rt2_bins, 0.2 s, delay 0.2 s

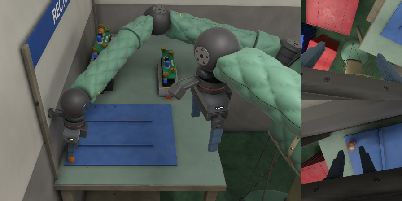R 945 -78 69, 16 -3 -99, -20 -98 0, 31. L 607 210 368, 0 0 -100, 0 -100 0, 110. Base. Camera 853 729 876, -17 -77 -61, -98 21 2

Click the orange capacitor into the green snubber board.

0 130 128 117 128 128 128 182 128 128 128 128 128 128 0 128 128 128
